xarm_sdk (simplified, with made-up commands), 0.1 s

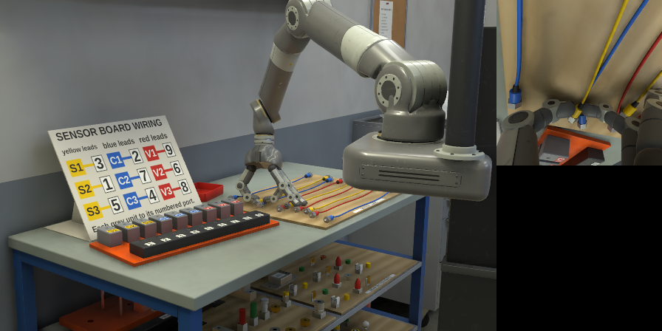R 530 -340 13, -6 25 -97, -99 -9 4, 9, tips 0 -19 156, 30 121 160, 0 14 156, -30 116 164. Base. Camera -159 1385 506, 38 -90 -20, -92 -39 1
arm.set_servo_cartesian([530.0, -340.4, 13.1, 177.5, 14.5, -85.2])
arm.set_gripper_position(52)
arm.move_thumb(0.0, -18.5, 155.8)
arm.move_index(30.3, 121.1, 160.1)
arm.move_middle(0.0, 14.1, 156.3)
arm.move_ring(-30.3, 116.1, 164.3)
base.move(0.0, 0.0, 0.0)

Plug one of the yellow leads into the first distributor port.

arm.set_servo_cartesian([531.2, -338.9, 9.3, 178.5, 14.8, -84.8])
arm.set_gripper_position(0)
arm.move_thumb(0.0, -11.9, 153.8)
arm.move_index(30.3, 109.8, 168.4)
arm.move_middle(0.0, 6.0, 152.9)
arm.move_ring(-30.3, 110.9, 168.2)
